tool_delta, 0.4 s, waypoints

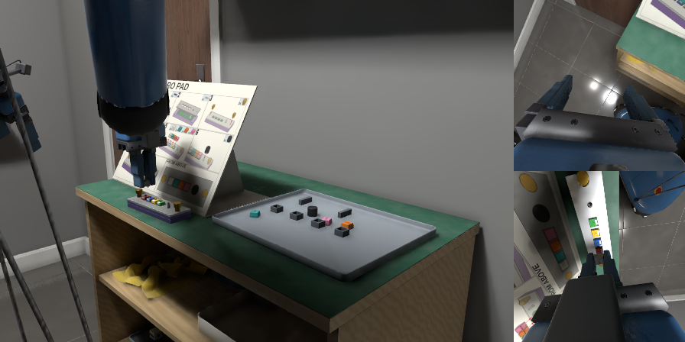R -248 264 936, 0 100 0, -69 0 -73, 17. L -544 181 994, 0 88 47, 87 24 -43, 94. Camera 329, 0 25 97, 100 0 0

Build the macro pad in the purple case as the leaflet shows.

R500501502502499500483 L500500500
